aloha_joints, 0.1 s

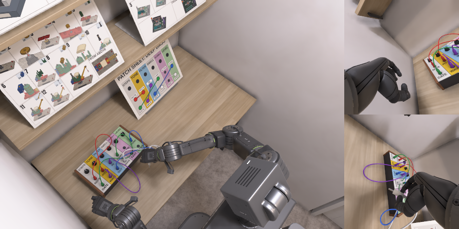R joints 39 29 -62 110 23 -69 15, 495 -41 956, 20 -19 -96, 69 72 0, 2, tips 16 28 90, 15 47 91, 5 38 52, -8 36 47, -18 35 43. L joints -2 9 -3 127 -11 -71 22, 495 244 1007, 33 9 -94, -91 -25 -34, 12, tips 14 -22 90, 14 -57 92, 5 -37 62, -8 -34 55, -18 -33 50. Torso joints 843. Base. Camera 154 285 2187, 30 -41 -86, -75 -66 6
[-0.028, 0.152, -0.061, 2.220, -0.198, -1.247, 0.377, 0.15, 0.014, -0.022, 0.090, 0.014, -0.057, 0.092, 0.005, -0.037, 0.062, -0.008, -0.034, 0.055, -0.018, -0.033, 0.050, 0.673, 0.513, -1.074, 1.914, 0.398, -1.213, 0.265, 0.02, 0.016, 0.028, 0.090, 0.015, 0.047, 0.091, 0.005, 0.038, 0.052, -0.008, 0.036, 0.047, -0.018, 0.035, 0.043, 0.843, 0.000, 0.000, 0.000]

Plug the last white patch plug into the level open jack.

[-0.028, 0.152, -0.061, 2.220, -0.198, -1.247, 0.377, 0.15, 0.014, -0.022, 0.091, 0.014, -0.057, 0.092, 0.005, -0.037, 0.062, -0.008, -0.034, 0.055, -0.018, -0.033, 0.050, 0.737, 0.578, -1.160, 1.895, 0.335, -1.048, 0.023, 0.00, 0.017, 0.041, 0.084, 0.018, 0.036, 0.084, 0.005, 0.038, 0.053, -0.008, 0.036, 0.047, -0.018, 0.034, 0.043, 0.843, 0.000, 0.000, 0.000]
